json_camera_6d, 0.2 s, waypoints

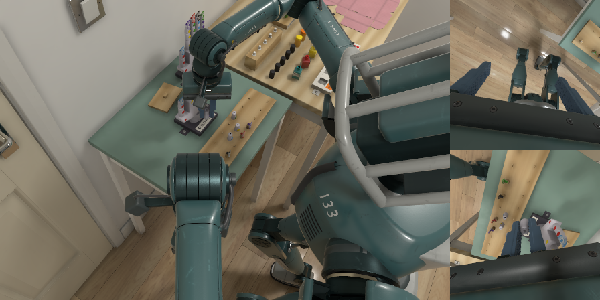R -47 -97 886, -6 54 84, -100 3 -9, 14. L -42 146 578, -5 54 84, 25 -81 53, 110. Base. Camera 877, 5 -54 -84
{"right": {"position": [-0.047, -0.097, 0.886], "rotation": [0.070, 0.841, -0.537, -0.996, 0.028, -0.086], "gripper": 0.014}, "left": {"position": [-0.042, 0.146, 0.578], "rotation": [-0.968, -0.235, 0.087, 0.245, -0.810, 0.532], "gripper": 0.110}, "base": [0.000, 0.000, 0.000]}

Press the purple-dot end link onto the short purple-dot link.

{"right": {"position": [-0.050, -0.150, 0.883], "rotation": [-0.104, 0.837, -0.537, -0.993, -0.121, 0.004], "gripper": 0.000}, "left": {"position": [-0.042, 0.146, 0.578], "rotation": [-0.968, -0.235, 0.088, 0.245, -0.810, 0.533], "gripper": 0.110}, "base": [0.001, 0.000, 0.000]}
